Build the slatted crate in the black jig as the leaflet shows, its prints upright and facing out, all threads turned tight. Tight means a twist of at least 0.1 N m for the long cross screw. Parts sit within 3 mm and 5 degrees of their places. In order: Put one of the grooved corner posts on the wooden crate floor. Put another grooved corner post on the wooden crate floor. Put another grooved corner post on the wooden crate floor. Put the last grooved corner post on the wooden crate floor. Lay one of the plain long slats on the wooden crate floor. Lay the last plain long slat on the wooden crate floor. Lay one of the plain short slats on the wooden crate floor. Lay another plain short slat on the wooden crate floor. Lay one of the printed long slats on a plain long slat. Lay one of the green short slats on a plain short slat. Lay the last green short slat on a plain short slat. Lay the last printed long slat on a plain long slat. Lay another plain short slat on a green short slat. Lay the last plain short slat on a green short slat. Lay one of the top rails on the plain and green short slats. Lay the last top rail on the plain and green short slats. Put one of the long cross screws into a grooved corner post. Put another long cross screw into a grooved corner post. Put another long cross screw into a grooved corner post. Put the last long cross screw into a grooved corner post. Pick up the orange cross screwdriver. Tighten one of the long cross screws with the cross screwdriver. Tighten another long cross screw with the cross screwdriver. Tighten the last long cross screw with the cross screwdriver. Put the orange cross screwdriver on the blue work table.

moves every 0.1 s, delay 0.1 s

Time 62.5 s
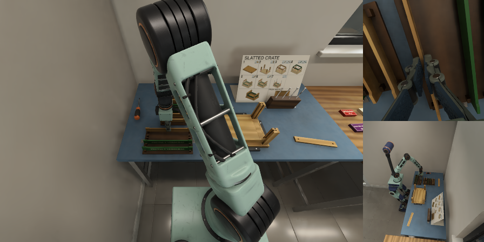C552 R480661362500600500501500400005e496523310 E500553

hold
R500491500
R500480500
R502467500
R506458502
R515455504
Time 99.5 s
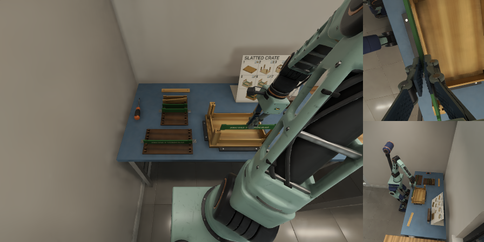C552 R578626343492600499499501600005e547502285 E500553

hold
R500503499
R500505499
R500506500
R500506500
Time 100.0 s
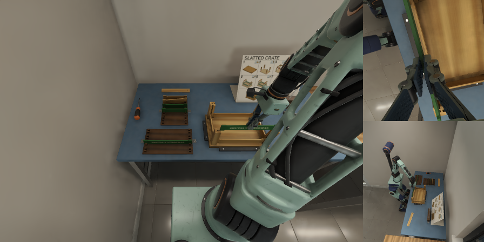C552 R578627343492600499499501600005e548503285 E500553

R500510500
R500512500
R500509500
hold
hold
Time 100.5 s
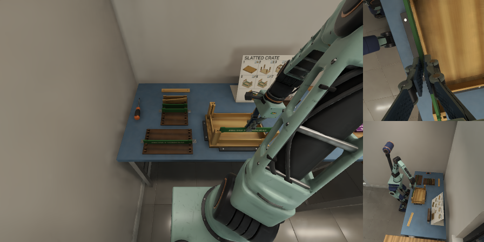C552 R578631343492600499499501600005e549504288 E500553

hold
R500509500
R500519500
R501527500
R501530500
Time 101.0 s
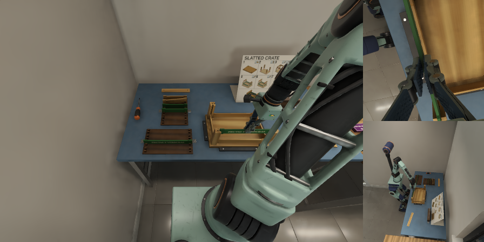C552 R578636343492600499499501600005e551505290 E500553

R500527500
R500521500
R501511500
hold
R500500500
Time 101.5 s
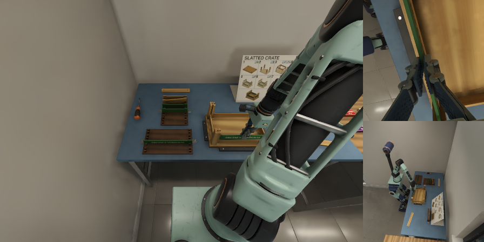C552 R578648343492600499499501600005e555509298 E500553

hold
R500500500500500500514
hold
hold
hold
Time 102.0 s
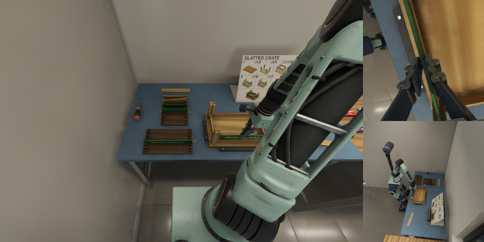C552 R579648343492600499499501600014e556509298 E500553

R499498500
R500490500
R499482500
R495478503
R488479508500500500503
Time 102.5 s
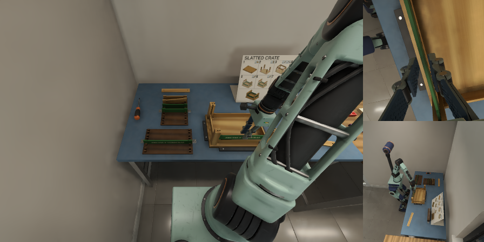C552 R578644343492600499499501600020e554508295 E500553

R476487516
R464497523
R458503526e484504514
R457505527500500499500e483505516
R456506528
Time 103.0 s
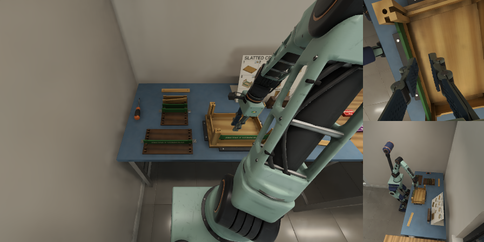C552 R564638352492600499499501600023e547506296 E500553

R456506528501500499500
R456506528501500499500
R456506528501500499500
R457506528501500499500
R456506528501500499500
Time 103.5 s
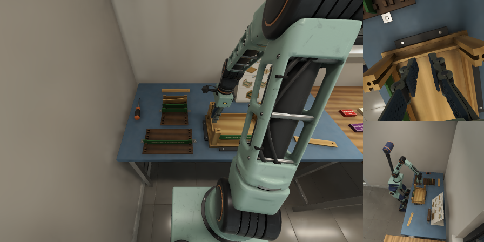C552 R540642368495600499499501600023e538510305 E500553

R456505528501500499500
R457505528501500498500
R456506528
R455506528501500499500
R456506528
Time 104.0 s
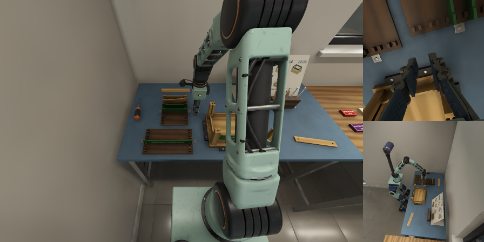C552 R516645382498600500499500600023e527518316 E500553

R457506528501500499500
R458506527
R461505525501499500500
R469504520e481518511
R480503513501500500500
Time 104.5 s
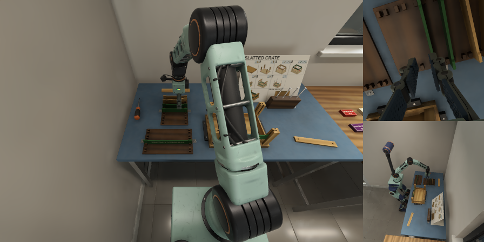C552 R493648397500600500499500600023e515530326 E500553

R490501506
hold
hold
R500500500
R500501500
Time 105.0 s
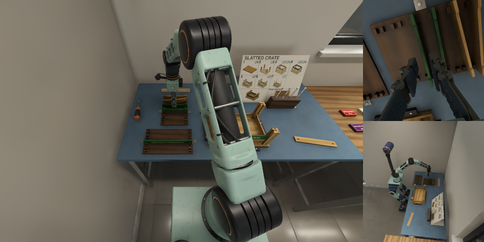C552 R487648400500600501499499600023e511533328 E500553

R500507500
R500514500
R500521499
R500525499
R500522500
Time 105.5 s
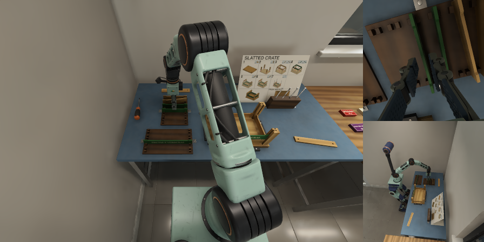C552 R487655400500600501499499600023e510536330 E500553

R500516500
R500508500
hold
hold
R500499500500500500477
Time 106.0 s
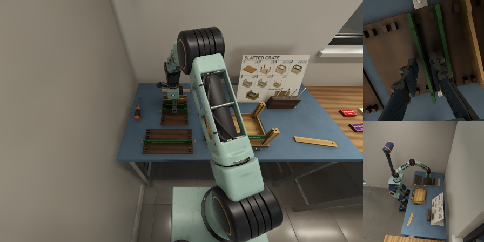C552 R487661400500600501499499600023e510539332 E500553

hold
hold
hold
hold
hold
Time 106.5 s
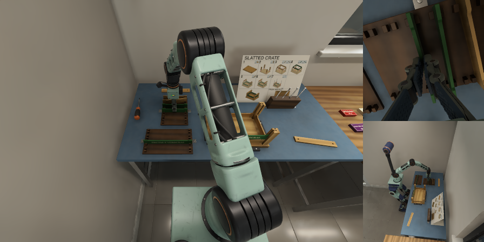C552 R487661400500600501499499600005e510539332 E500553

hold
hold
R500491500
R500480500
R502466499500503500500
R504457498500507500500
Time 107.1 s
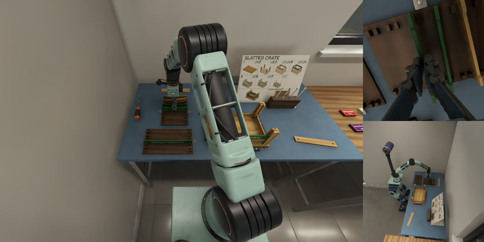C552 R487655400500600501499499600005e510537331 E500553

R511451493499516500500
R519453488499525500500
R527460483499532500500
R533467478499536500500
R538475475499536500500
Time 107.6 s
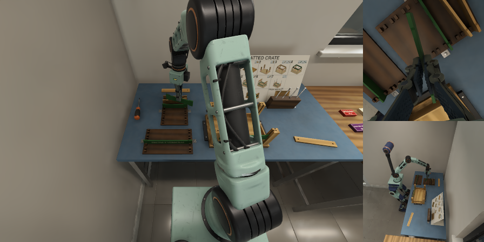C552 R497631394500600501541499591005e514522319 E500553

R542481475499536500500
R544487473499537500500
R545491472499537499500
R544495472499537499500
R543497473499535500500
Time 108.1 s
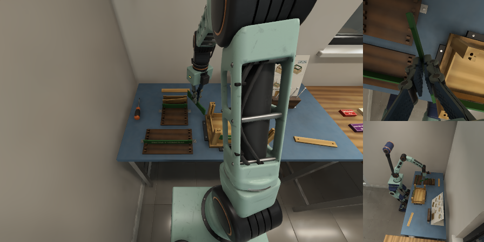C552 R520623380500600501590499544005e521510304 E500553

R544499473499529500500
R543500473499523500500
R533500479499515500500
R522501486499507499500
R511506493e498500500
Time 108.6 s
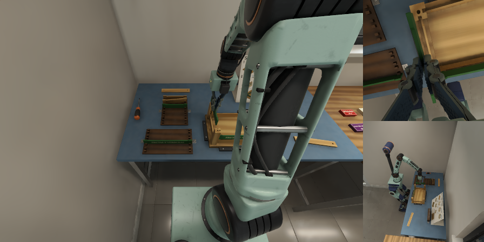C552 R541623367499600501600501501005e527505295 E500553

R503510498
R500508500
hold
hold
hold
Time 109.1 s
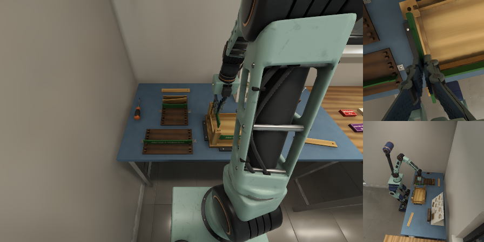C552 R543626366501600500600499501005e527505296 E500553

R500503500
R500505500500500501500
R500506500
R500506500
R499510500
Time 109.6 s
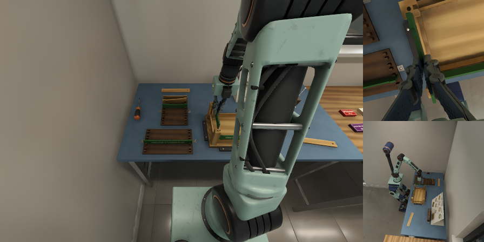C552 R543628366500600500600500501005e527506297 E500553

R499512500
R500509500
hold
hold
hold
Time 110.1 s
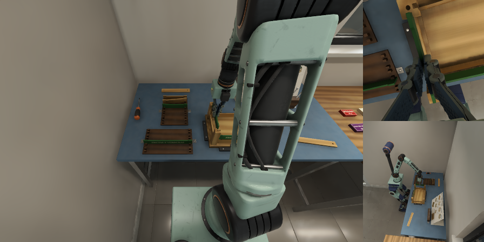C552 R543632366500600500600500501005e527507299 E500553

R500509500
R500519500
R500528500
R500530500
R500527500
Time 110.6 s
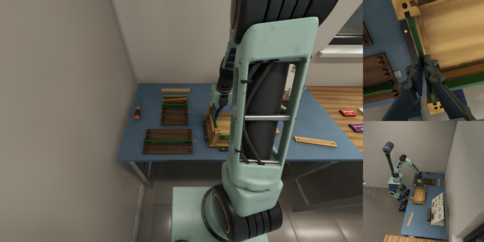C552 R543641366500600499600500501005e526509304 E500553

R501520500501500500500
R500512500
hold
hold
hold
R500500500500500500514
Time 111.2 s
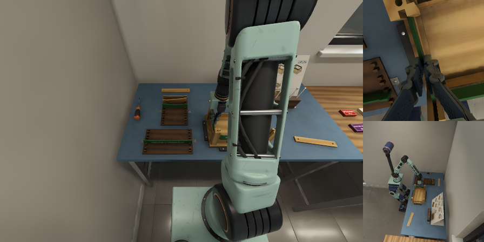C552 R543648366500600500600500501005e526513309 E500553

hold
hold
hold
hold
hold
R500495500
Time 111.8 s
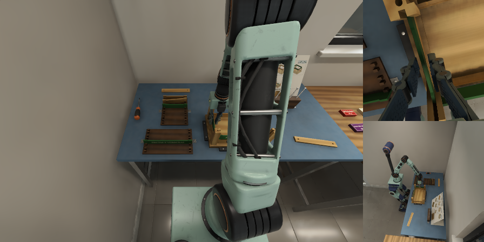C552 R543648366500600500600500501020e526513309 E500553

R500486500
R498477502500498500503
R492472507500494500500
R482475514500488500500
R470486524500480500500
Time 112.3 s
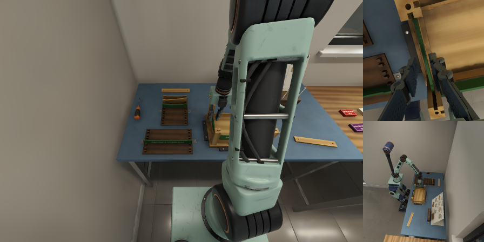C552 R541639367500600500600500505023e526510304 E500553

R462496530499473499500
R460501533500467499500
R458500534501464500500e488515520
R459500533501463500500
R458501533500463500500
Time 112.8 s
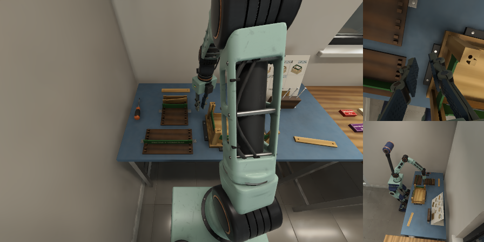C552 R522636382501600500584499554023e521514311 E500553

R459502534501463500500
R459504534501463500500
R459507533501463500500
R460513532501467501500
R464520530501473501500
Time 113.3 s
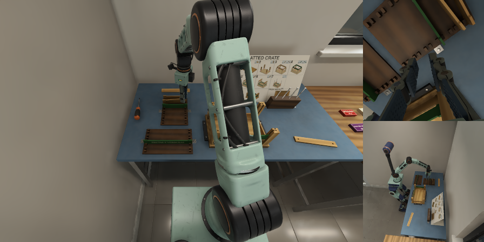C552 R500637400501600500530499596023e516527324 E500553

R473524523501480501500
R484523512502489501500
R494517505
R499508501
hold
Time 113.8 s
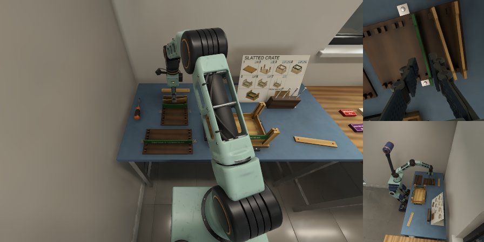C552 R487648410500600502498498600023e512540334 E500553

R500500500500500500500
hold
hold
R501507500
R501514500
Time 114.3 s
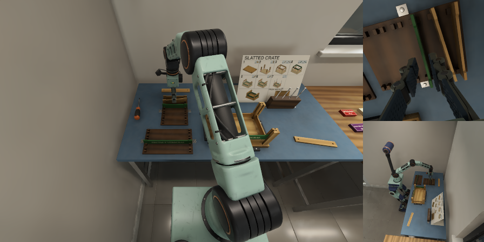C552 R487648410500600502498498600023e512540334 E500553

R500522500499500500500
R500525500499501500500
R500522500
R500515500
R500508500
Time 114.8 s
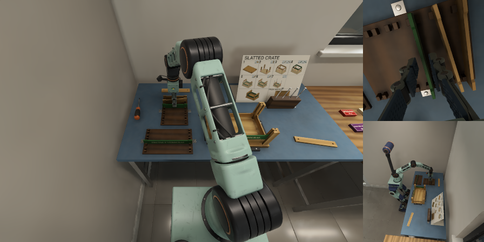C553 R487659410500600501499499600023e511546337 E500553

hold
hold
R500499500500500500477
R500500500
hold
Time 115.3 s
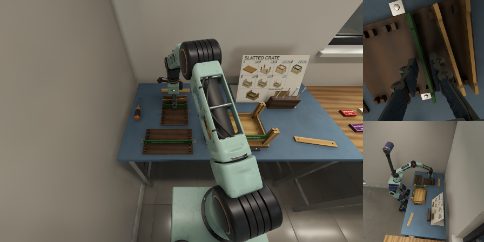C552 R487661410500600501499499600021e511547337 E500553

hold
hold
hold
hold
hold
R500490500
